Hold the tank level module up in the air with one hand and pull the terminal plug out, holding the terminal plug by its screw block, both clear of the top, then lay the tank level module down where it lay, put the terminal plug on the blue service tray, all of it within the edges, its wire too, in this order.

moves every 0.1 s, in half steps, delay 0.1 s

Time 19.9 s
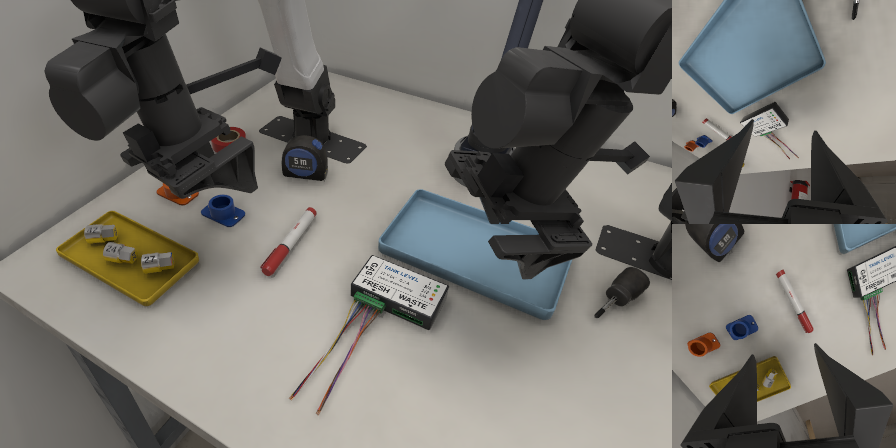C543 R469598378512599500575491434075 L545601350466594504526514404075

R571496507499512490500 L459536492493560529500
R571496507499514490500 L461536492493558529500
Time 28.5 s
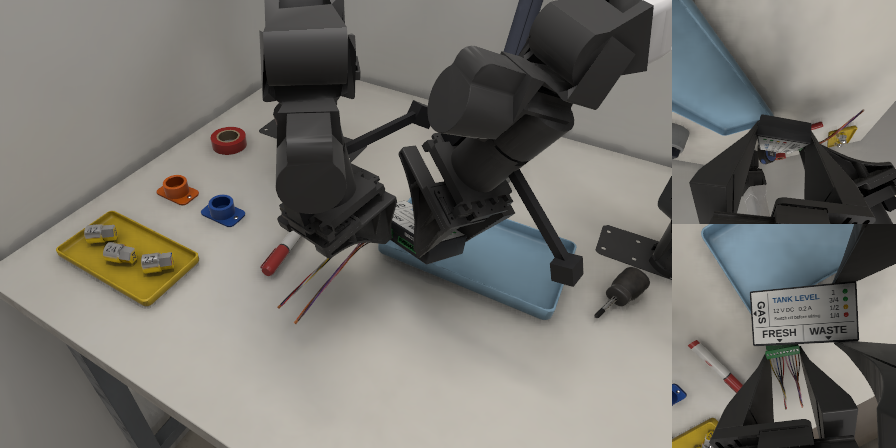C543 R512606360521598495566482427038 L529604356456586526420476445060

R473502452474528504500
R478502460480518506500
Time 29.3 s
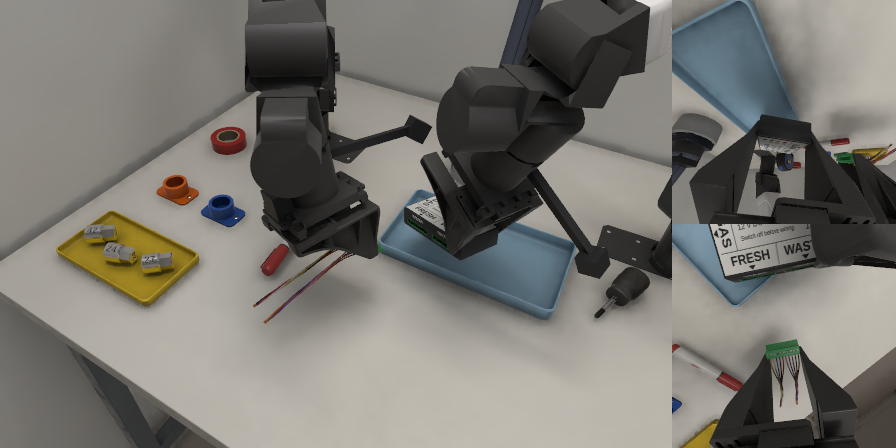C543 R509606355519596481555474420038 L539607361471590533417494445060

hold
R496500498498500502500 L496506502506496501500
R496498500 L490512497508488503500
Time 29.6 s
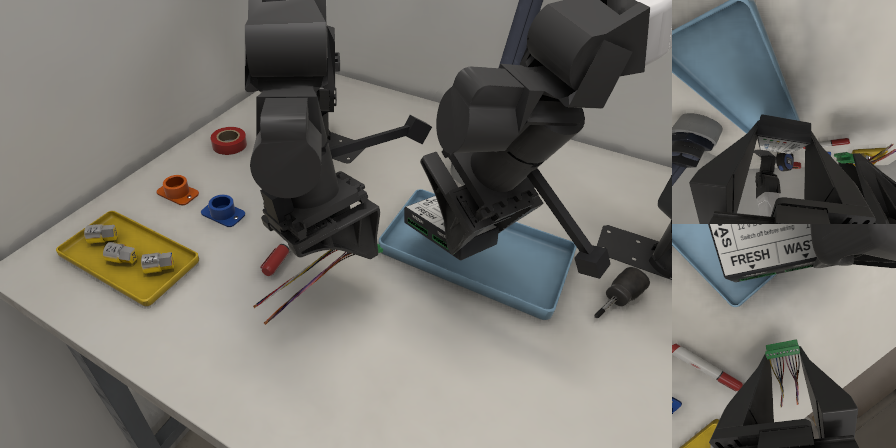C543 R509606355519596481555474420038 L539607361471590533417494445060

R495496507498496502500 L477518488511476509500
R493494511498494502500 L466524477515464511500
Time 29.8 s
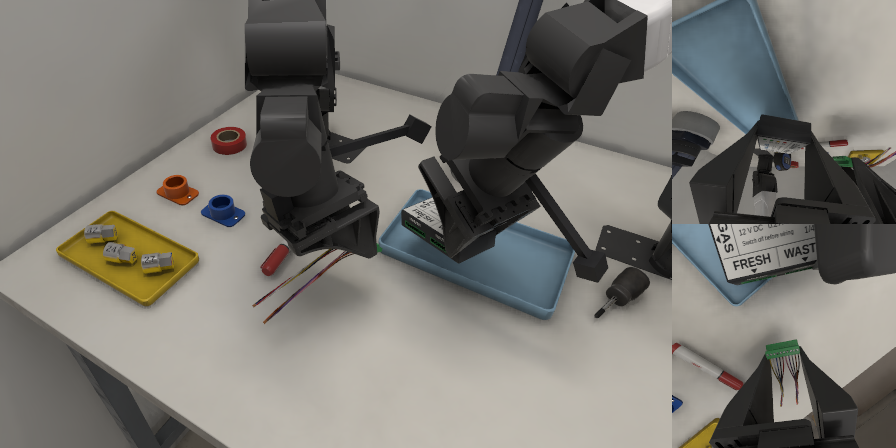C543 R509606355518596481555474421038 L538608360469589534420495441060

R490490519498490502500 L459532470517456512500
R488488523500490502500 L455534466519452514500
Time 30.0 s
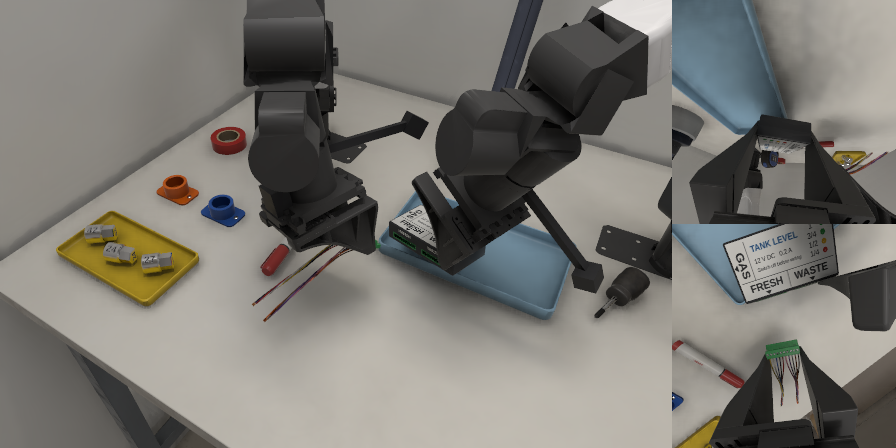C543 R508605356518596481557474422038 L535611358462586534428495431060

R489486529500488502500 L459534468517454514500
R489484533500486502500 L463534471515460513500
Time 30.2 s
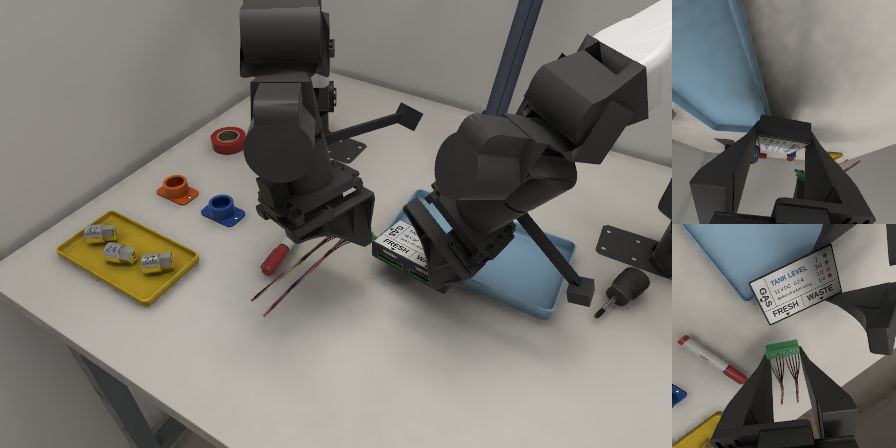C543 R507604359518597482560474424038 L531615354453582532440497420060

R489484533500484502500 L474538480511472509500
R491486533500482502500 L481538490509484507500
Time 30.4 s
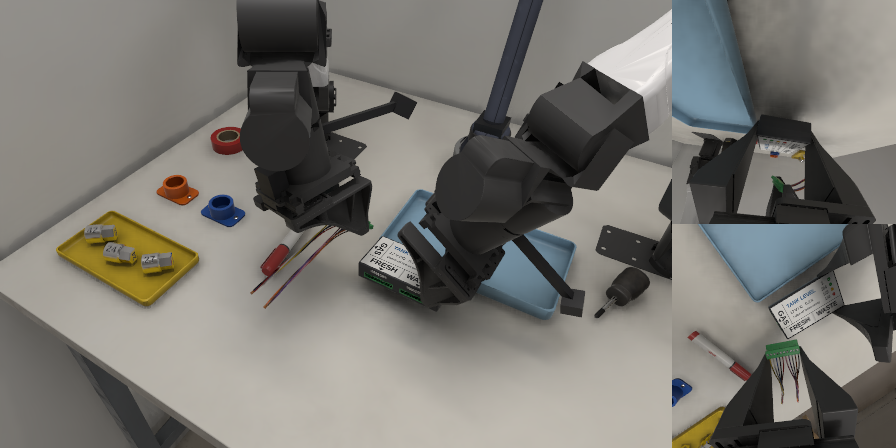C543 R506603362518597482564475427038 L528618351446580528451498413060

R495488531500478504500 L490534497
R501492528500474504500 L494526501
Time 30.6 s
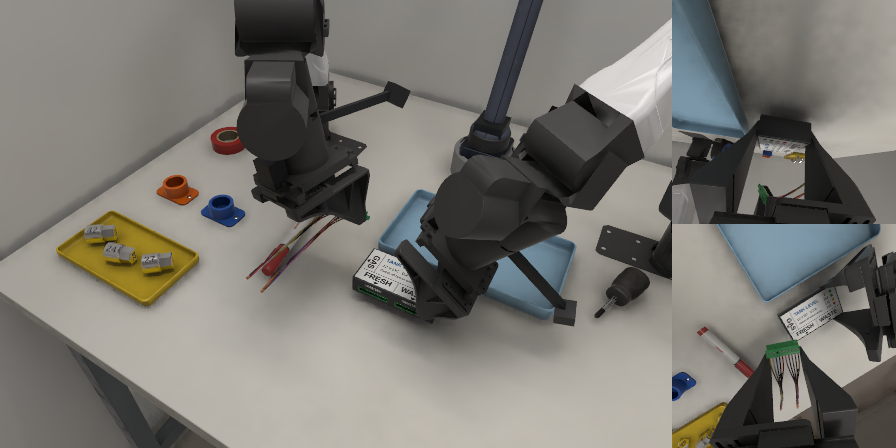C543 R505601365518597484568475431038 L527622351444578528455499411060

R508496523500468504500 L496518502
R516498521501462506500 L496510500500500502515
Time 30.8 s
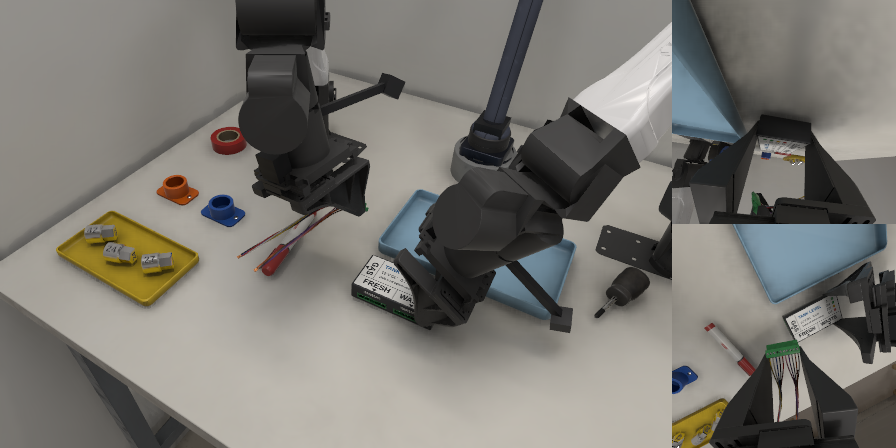C543 R506601368519597486576477440038 L527625351444578528455499411060

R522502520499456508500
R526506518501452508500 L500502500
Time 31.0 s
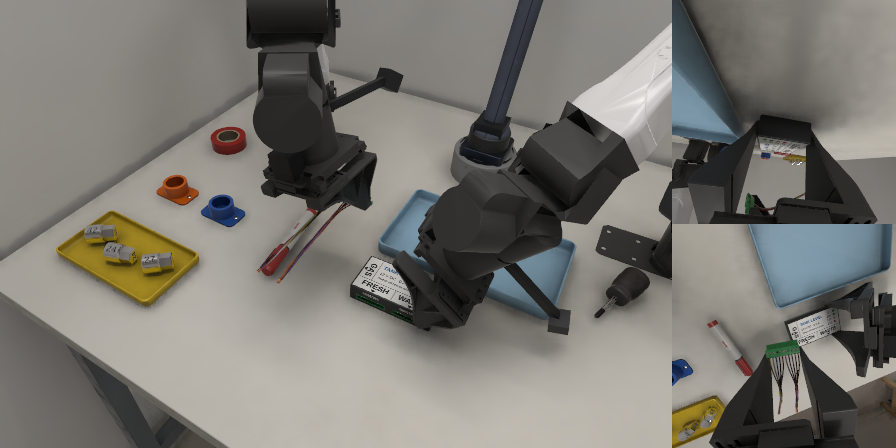C543 R507601369518598488582478448038 L527625351443578528455499411073

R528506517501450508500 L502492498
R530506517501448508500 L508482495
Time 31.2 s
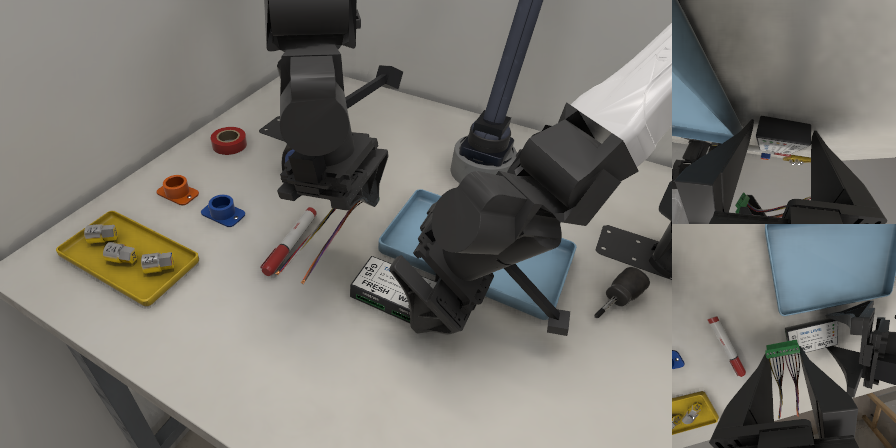C543 R510601371517598491592481465038 L527625351443578528455499411075

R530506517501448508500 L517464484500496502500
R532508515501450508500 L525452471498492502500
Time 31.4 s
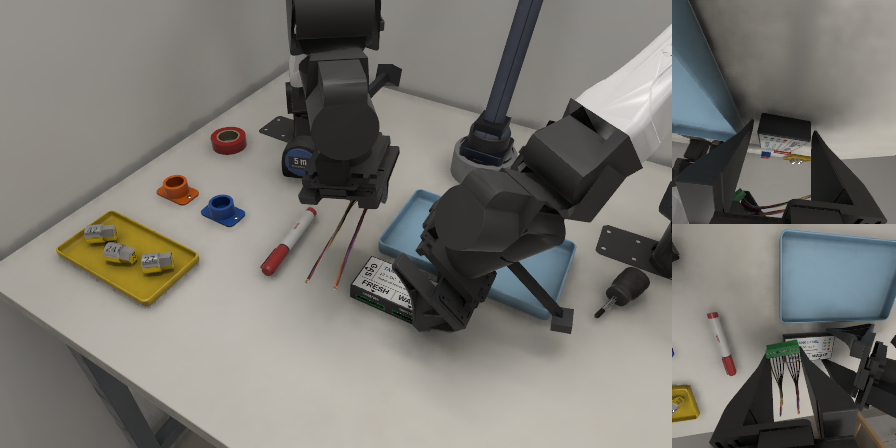C543 R512602372516598494596483477038 L528623350443578528455499410075

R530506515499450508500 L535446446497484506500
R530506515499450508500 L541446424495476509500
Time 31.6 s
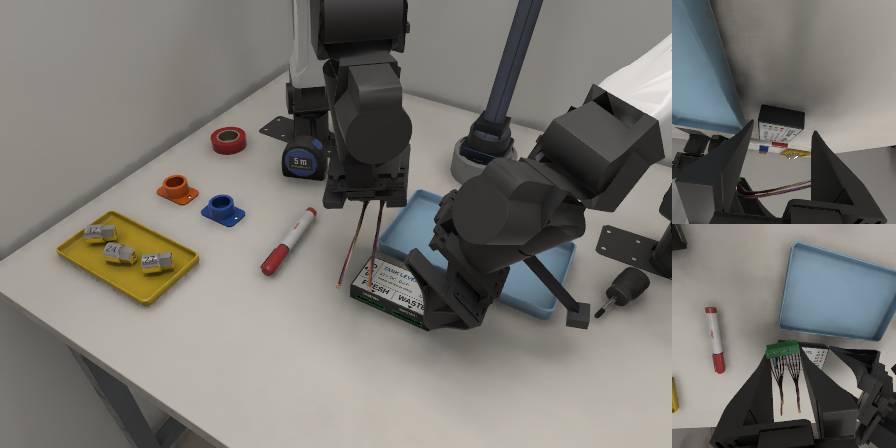C543 R516603374514599497599486497038 L531617345441577524460498408075

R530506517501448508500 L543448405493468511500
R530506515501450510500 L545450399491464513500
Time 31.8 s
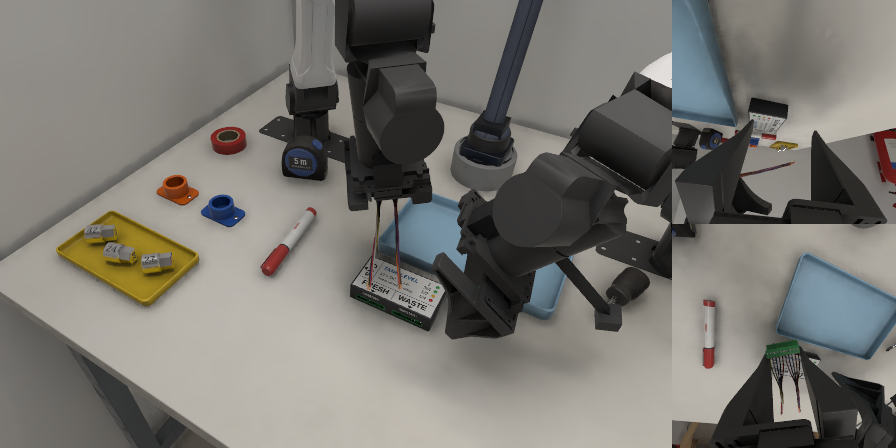C543 R518603375513599498599488510038 L534613339437576518467495406075

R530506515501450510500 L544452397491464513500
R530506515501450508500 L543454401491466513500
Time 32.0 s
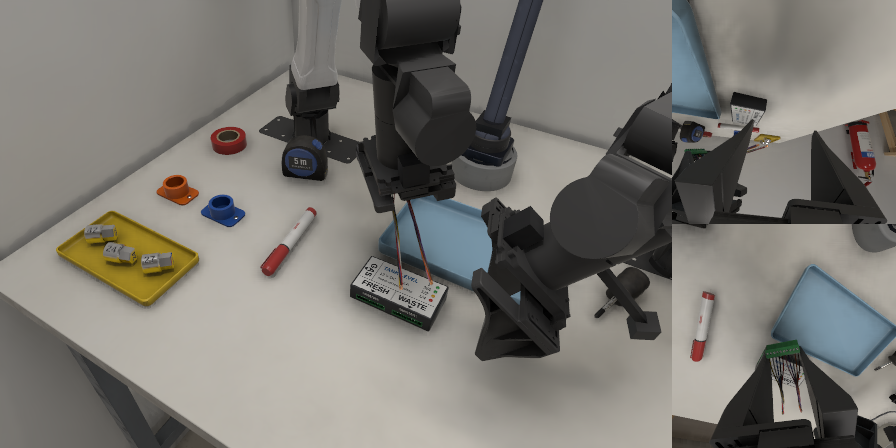C543 R521604376510600500596491525038 L538609329433573508479491403075

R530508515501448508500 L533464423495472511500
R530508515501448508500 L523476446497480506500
